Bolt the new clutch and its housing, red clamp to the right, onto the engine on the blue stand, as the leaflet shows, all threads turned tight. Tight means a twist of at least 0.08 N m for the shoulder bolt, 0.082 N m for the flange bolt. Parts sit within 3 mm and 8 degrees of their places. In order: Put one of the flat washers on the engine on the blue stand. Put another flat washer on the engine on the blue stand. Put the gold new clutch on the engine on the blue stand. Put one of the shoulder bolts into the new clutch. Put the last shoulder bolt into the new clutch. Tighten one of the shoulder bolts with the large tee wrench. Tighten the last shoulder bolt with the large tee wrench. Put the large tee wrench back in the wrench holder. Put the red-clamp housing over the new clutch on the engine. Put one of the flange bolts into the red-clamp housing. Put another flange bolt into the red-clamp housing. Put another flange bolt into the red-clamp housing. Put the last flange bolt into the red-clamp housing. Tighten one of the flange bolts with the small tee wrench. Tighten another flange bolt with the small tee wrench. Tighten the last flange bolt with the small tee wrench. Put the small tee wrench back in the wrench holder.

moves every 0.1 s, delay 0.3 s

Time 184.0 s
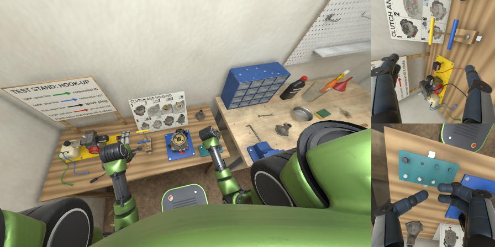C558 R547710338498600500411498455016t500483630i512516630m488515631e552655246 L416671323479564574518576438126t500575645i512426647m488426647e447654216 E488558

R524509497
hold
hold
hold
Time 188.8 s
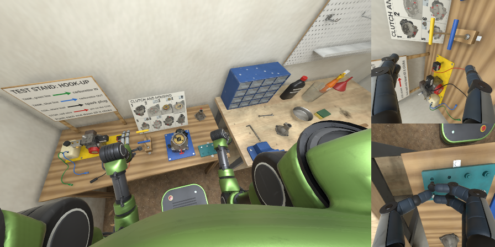C558 R563719337500600501402500479003t500489629i512511631m488507630e550655247 L416671323479564573518576438126t500575645i512426647m488426647e447654216 E488558

R451469502500484500500
R446466503500482501500
R443465503500482501500
R442465503499482501500
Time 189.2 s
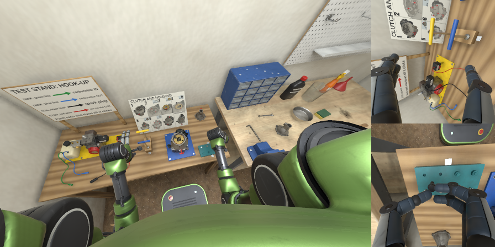C558 R555714338500600501404500471003t500489629i512511631m488507630e551655247 L416671323479564573518576438126t500575645i512426647m488426647e447654216 E488558

R442465503499482501500
R442464503499481501500
R442465503500481501500
R442468503500481501500
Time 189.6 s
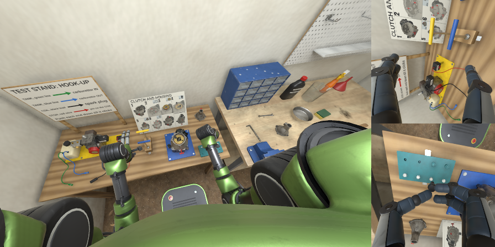C558 R537703339500600501412500452003t500489629i512511631m488507630e552656250 L416671323479564573518576438126t500575645i512426647m488426647e447654216 E488558

R441476503500482501500
R440486504500482501500
R440499503500482500500
R443508503500483500500
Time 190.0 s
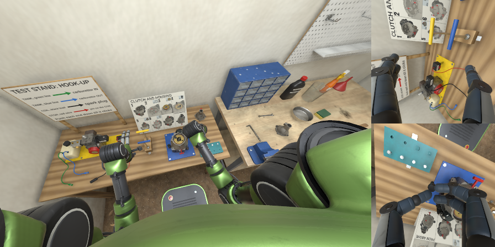C558 R517692340500600500425500434003t500489629i512511631m488507630e549656258 L416671323479564573518576438126t500575645i512426647m488426647e447654216 E488558

R459513502499488501500
R476514501
R491510500500497501500
R498505499
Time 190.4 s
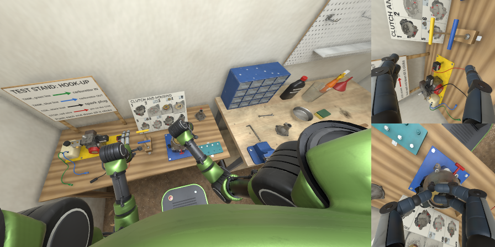C558 R495690342500600500442500419003t500489629i512511631m488507630e541655267 L416671323479564573518576438126t500575645i512426647m488426647e447654216 E488558

hold
hold
hold
R500501500500501500500
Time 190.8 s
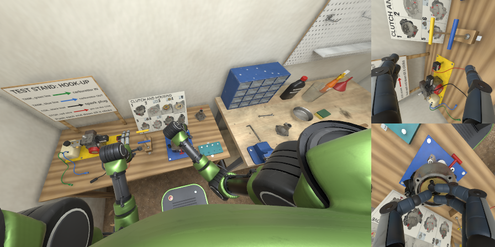C558 R491693342500600500445500416003t500489629i512511631m488507630e540655267 L416671323479564573518576438126t500575645i512426647m488426647e447654216 E488558

R500502501t500501500i500497498
R500503501
R501503500
R501503499
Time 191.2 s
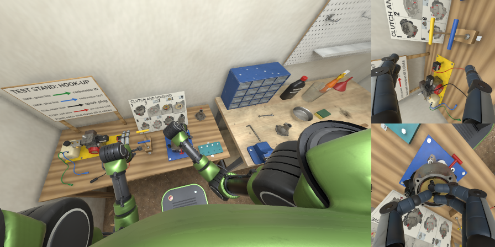C558 R491694342500600500445500416003t500489629i512511631m488507630e541655267 L416671323479564573518576438126t500575645i512426647m488426647e447654216 E488558

R501503499
R500502499
R500502499
hold
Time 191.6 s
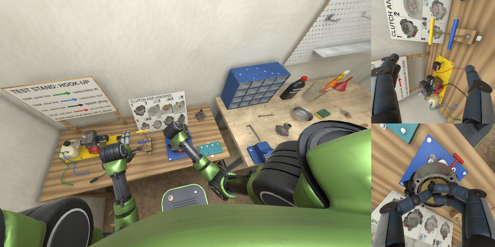C558 R491695342500600500445500417003t500489630i512510630m488507630e540655267 L416671323479564573518576438126t500575645i512426647m488426647e447654216 E488558

hold
R501500499502500499500
R501500499504500498500
R501500499505500498500
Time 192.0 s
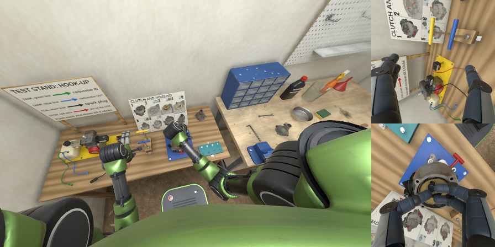C558 R491696342500600500445500417003t500489630i512510630m488507630e540655267 L416671323479564573518576438126t500575645i512426647m488426647e447654216 E488558

R501500499505500499500t500503499i500498500
hold
hold
hold
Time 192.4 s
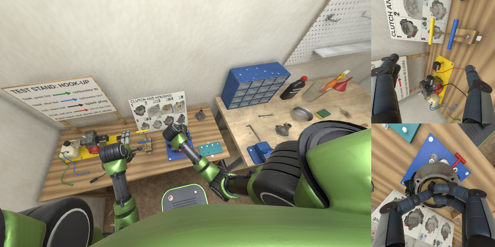C558 R491696343502600504445504417003t500489630i512510630m488507630e541655266 L416671323479564573518576438126t500575645i512426647m488426647e447654216 E488558

R500500499502500499500
R500500499504500498500
R501500499505500497500
R501499499506500498500
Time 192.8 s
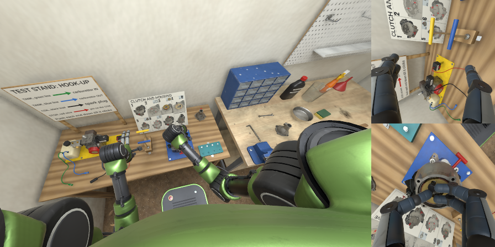C558 R491696343502600506445506417003t500489630i512511631m488507630e541655266 L416671323479564573518576438126t500575645i512426647m488426647e447654216 E488558

hold
hold
hold
hold
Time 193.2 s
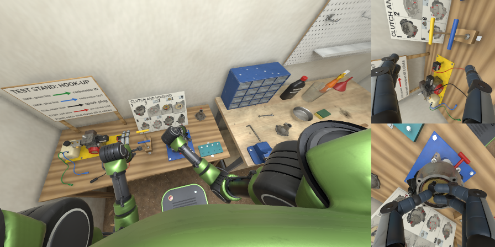C558 R491696343504599512445512417003t500490630i512511631m488507630e542655265 L416671323479564573518576438126t500575645i512426647m488426647e447654216 E488558

R500500499502500499500
R500500498503500498500
R500500498505500497500
R500500498505500497500
R500500498
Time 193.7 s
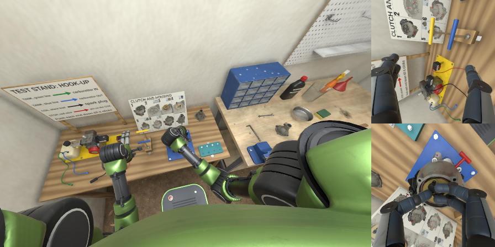C558 R491696343505599514445514418003t500490630i512511631m488507630e542655264 L416671323479564573518576438126t500575645i512426647m488426647e447654216 E488558

R500500498502500499500
hold
hold
hold
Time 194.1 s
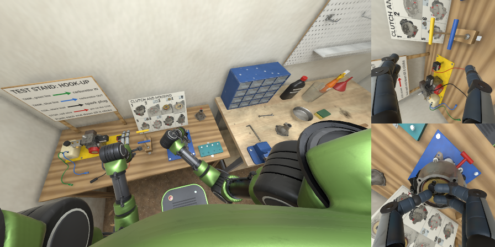C558 R491696343508598518446520418003t500490630i512511631m488507630e543656263 L416671323479564574518576438126t500575645i512426647m488426647e447654216 E488558

hold
R501501499
R501502499
R501503499
R500503499
R500503499
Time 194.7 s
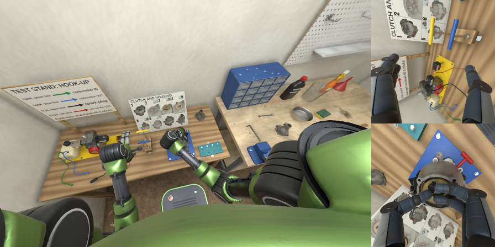C558 R491696342508598519446520418003t500490630i512511631m488507630e543656263 L416671323479564573518576438126t500575645i512426647m488426647e447654216 E488558

R500502500
R501501500
hold
R501500499
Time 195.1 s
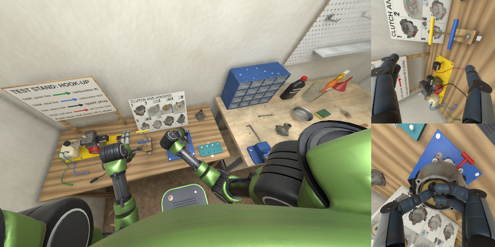C558 R491697342508598519446520418003t500490630i512511631m488507630e543656263 L416671323479564573518576438126t500575645i512426647m488426647e447654216 E488558

hold
hold
R500501499
hold
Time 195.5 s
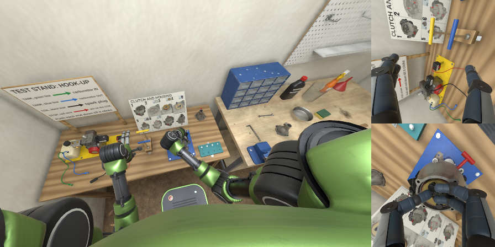C558 R491698343508598519446520418003t500490630i512511631m488507630e543656263 L416671323479564574518576438126t500575645i512426647m488426647e447654216 E488558

R501501499
R501501499
hold
hold
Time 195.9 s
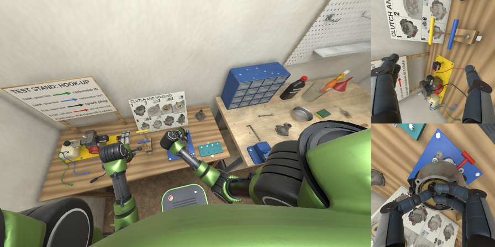C558 R490698343508598519446520418003t500490630i512511631m488507630e543656263 L416671323479564573518576438126t500575645i512426647m488426647e447654216 E488558

R501499499
R501498499
R501496499
R501495499
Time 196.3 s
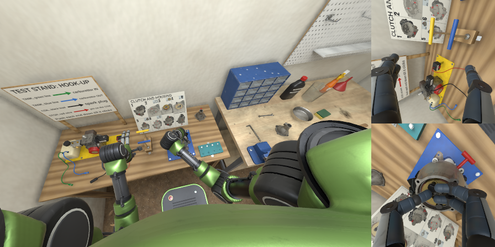C558 R490698343508598519446520418003t500489630i512511631m488507630e543656263 L416671323479564574518576438126t500575645i512426647m488426647e447654216 E488558

R501495499
hold
hold
hold
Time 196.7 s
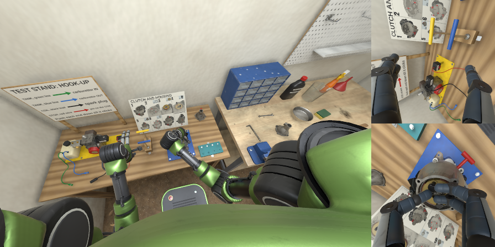C558 R491697343508598519446520418003t500490630i512511631m488507630e543656263 L416671323479564573518576438126t500575645i512426647m488426647e447654216 E488558

R500499499502500500500
R500499499504500500500
R500499498505499500500
R500500498505499500500
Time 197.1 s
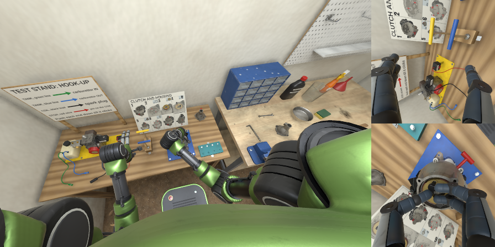C558 R491696343508598519446520418003t500490630i512511631m488507630e543656263 L416671323479564574518576438126t500575645i512426647m488426647e447654216 E488558

hold
hold
hold
hold
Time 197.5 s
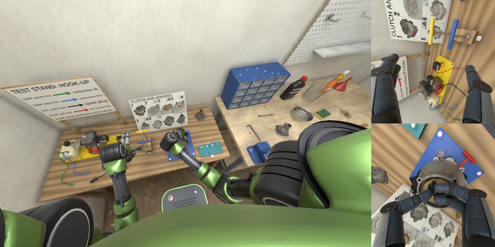C558 R490696342508597524446524419003t500490630i512511631m488507630e544656262 L416671323479564573518576438126t500575645i512426647m488426647e447654216 E488558

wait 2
R501501499
R500502499
R500503499t500503497i500498499
R500502499
